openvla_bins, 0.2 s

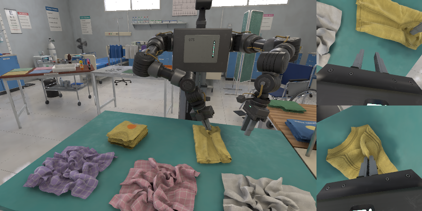R 267 120 943, 43 85 31, 77 -16 -62, 3. L 370 105 746, -21 90 38, 6 -37 93, 31. Base. Camera 1277, 0 -93 -37

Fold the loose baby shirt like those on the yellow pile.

129 129 128 128 129 127 1 128 128 128 128 128 128 71 128 128 128
